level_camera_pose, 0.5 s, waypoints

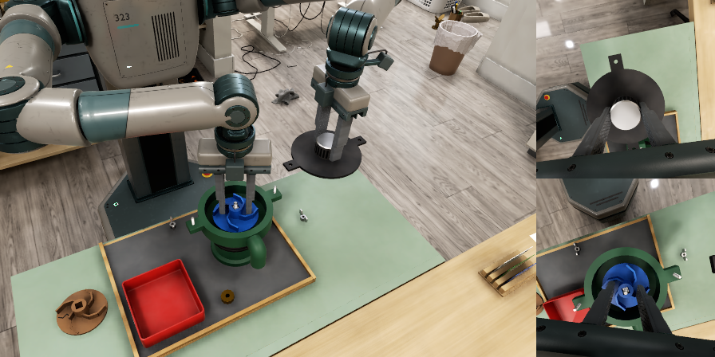R -36 632 531, 0 100 0, 100 0 4, 42. L 157 568 658, 0 100 0, 45 0 -90, 54. Base. Camera 781, 4 72 70, 100 -5 0
R491658383500600500600500504042 L539642414500600500545500410054 B500500500

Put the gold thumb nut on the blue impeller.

R490646370499600500599501517042 L539642414500600500545500410044
